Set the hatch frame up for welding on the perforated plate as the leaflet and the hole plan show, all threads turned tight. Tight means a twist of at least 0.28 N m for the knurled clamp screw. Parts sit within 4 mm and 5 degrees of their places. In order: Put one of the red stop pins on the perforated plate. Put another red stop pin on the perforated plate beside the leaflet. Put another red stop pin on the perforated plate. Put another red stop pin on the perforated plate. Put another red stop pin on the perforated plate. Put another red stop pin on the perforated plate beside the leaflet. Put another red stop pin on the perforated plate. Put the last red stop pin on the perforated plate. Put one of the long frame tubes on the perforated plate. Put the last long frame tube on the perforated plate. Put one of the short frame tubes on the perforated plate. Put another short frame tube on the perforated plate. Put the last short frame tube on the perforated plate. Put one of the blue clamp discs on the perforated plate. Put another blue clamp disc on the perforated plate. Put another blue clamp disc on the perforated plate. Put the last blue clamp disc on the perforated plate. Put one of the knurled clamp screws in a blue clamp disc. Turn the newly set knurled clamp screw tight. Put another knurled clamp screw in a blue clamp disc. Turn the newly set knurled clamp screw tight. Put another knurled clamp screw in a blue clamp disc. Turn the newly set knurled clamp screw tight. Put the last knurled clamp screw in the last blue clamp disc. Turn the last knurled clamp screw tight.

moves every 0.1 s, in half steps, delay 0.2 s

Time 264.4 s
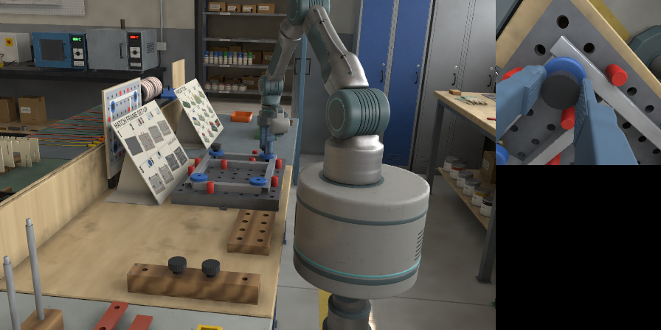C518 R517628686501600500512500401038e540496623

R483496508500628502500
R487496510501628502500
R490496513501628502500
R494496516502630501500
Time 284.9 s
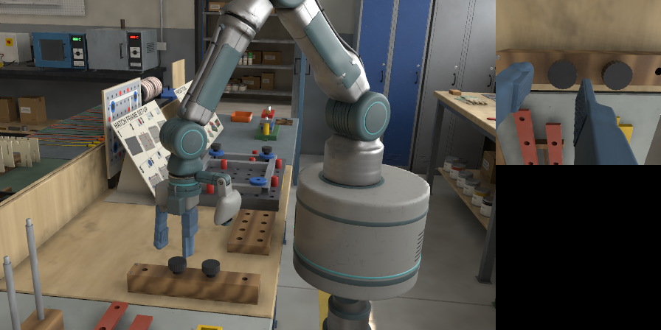C518 R467626477500600500593500462051e513485510

hold
hold
hold
R503498503
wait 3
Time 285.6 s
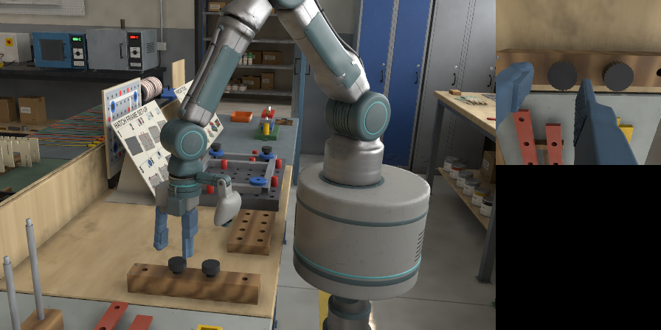C518 R467626478500600499592500462051e513485510

R503518501
R503540501
R502550504
R497540503501500502477
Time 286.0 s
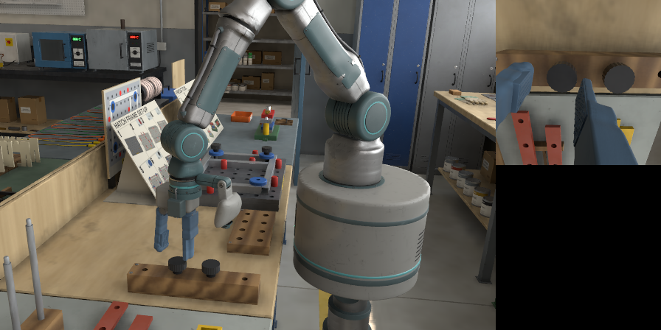C518 R467630478500600499592500462051e511487508

R499522503
hold
hold
hold
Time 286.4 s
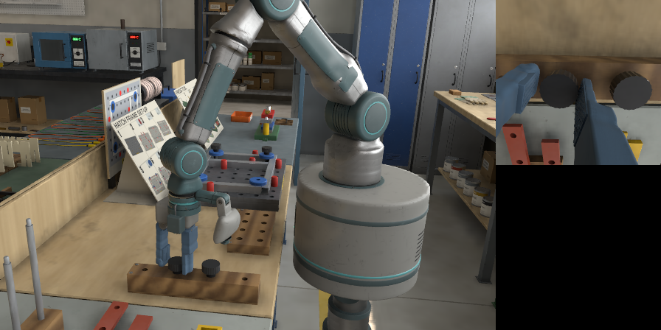C518 R466636478500600500592500462039e508491507

hold
R503492501
R503474501
R503452501
R503426501
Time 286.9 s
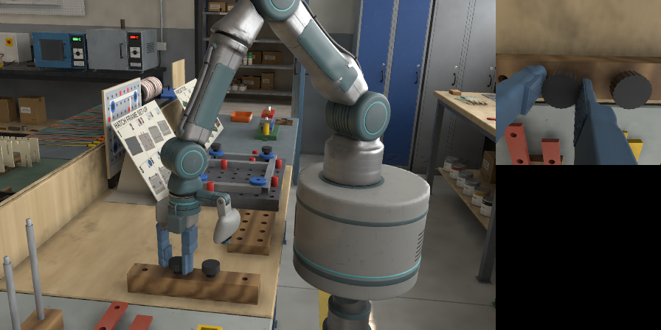C518 R466635478499600500592500462038e509490507

R502408504
R503396512500498500500
R501398523500496500500
R501418549501492497500
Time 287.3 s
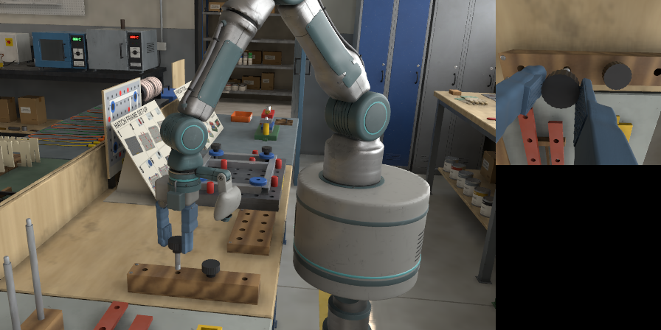C518 R466618479499600499593501462038e517480513

R500442575501488497500
R497470606502484499500
R497486626501482502500
R500496639502478499500
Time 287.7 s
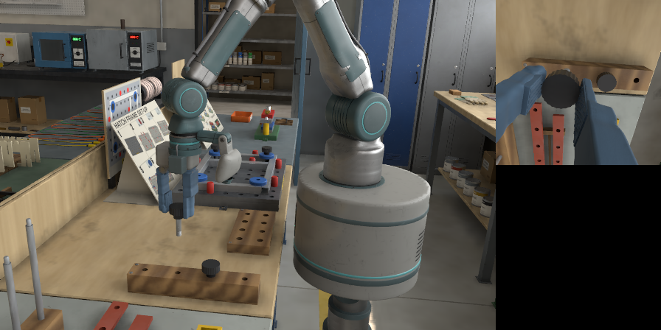C518 R466606492500600499595500470038e523472524

R500498641502476499500
R499500642502476500500
R499498641502476502500
R497498642504474501500
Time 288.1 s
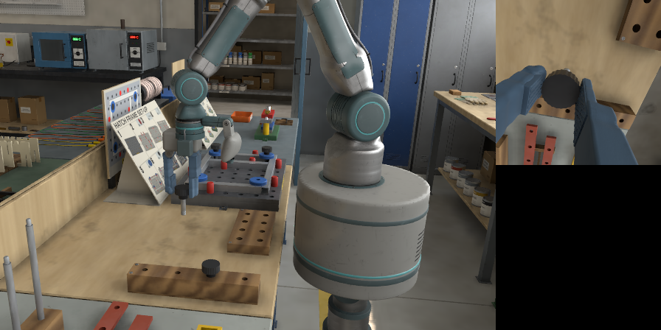C518 R465606520500600499599499485038e525469537

R497498641504472500500
R499498642504472500500
R498498642502472500500
R499498642502472500500
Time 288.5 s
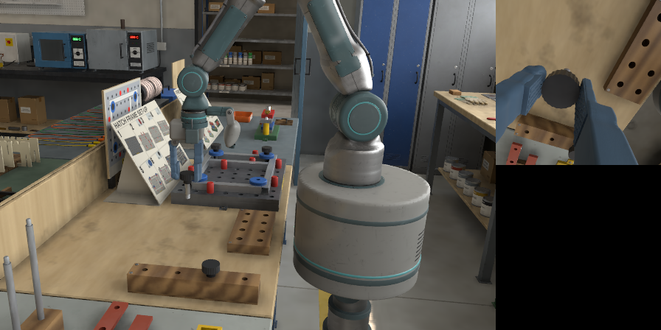C518 R464606544501600499600499501038e525468546

R498498642504472500500
R497498643504474501500
R498500644504474501500
R498500643502474500500
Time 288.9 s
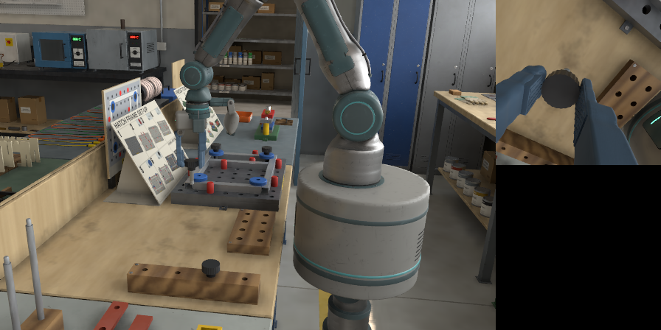C518 R463606576501600499597500522038e524470561

R498500643502476501500
R497498642504478501500
R497500638504480500500
R497516620503482499500
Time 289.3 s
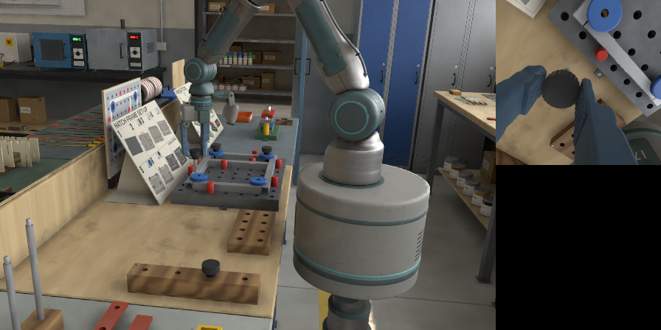C518 R463606604501600499592500538038e522473574

R499534594503486499500
R498546557502490501500
R499542524
R500528504
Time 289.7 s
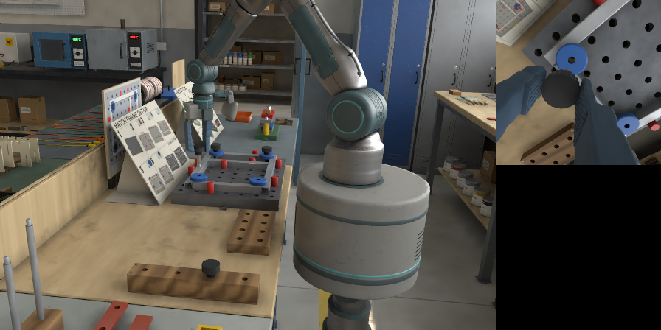C518 R462611624501600500588499548038e517480585

hold
hold
hold
hold
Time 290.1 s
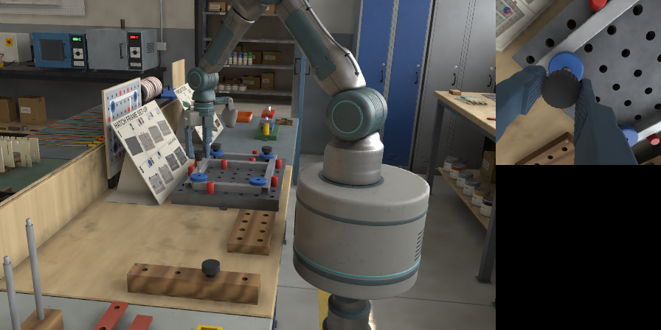C518 R462615625501600500588499548038e516482586

hold
R500496496
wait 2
R501498498
hold
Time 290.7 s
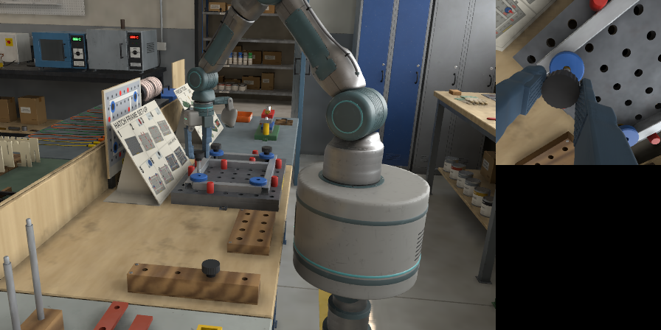C518 R462615624501600500588499548038e516482586

hold
R501504498
R502512496
R502518496
R502516496
R503510499
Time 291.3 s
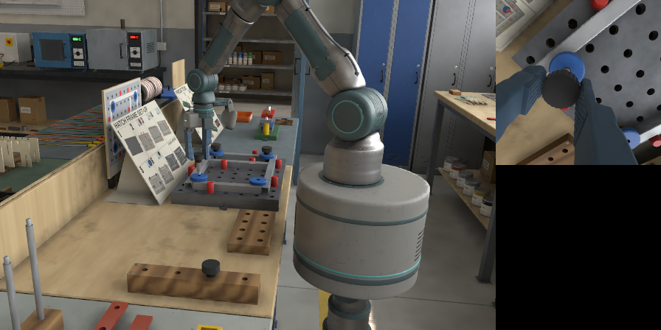C518 R462618624501600500588499548038e514483587

hold
hold
hold
R501514498
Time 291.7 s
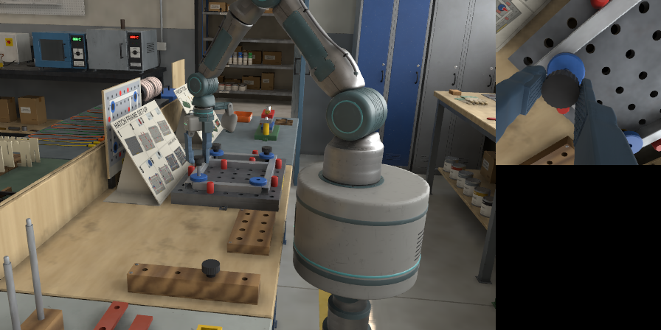C518 R462619624501600500588499548038e514484587

R501530498
R501540498
R501532498501504503500
R503518495501524503500
R503504490500552500500
